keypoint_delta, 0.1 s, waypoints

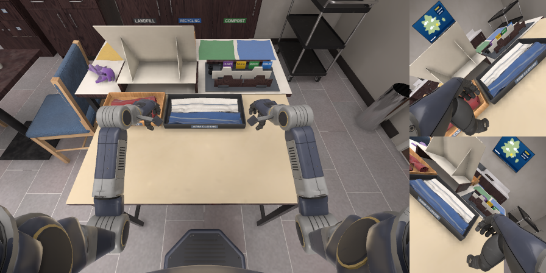R 203 553 451, -3 98 17, -17 -17 97, 56, tips 14 11 124, 21 82 125, 4 83 125, -13 83 122, -28 86 109. L -202 553 451, 3 98 17, -17 17 -97, 57, tips 14 -11 124, 21 -83 125, 4 -82 125, -13 -83 122, -28 -86 109. Base. Head 0 56. Camera 707, 0 83 56, 100 0 0

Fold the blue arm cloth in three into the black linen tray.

R499501500501501496500499505t501498500i500500500m500501500r500501500l500501500 L500500500500501496500499504t501501500i500499500m500498500r500499500l500499500 B500500500 E497499
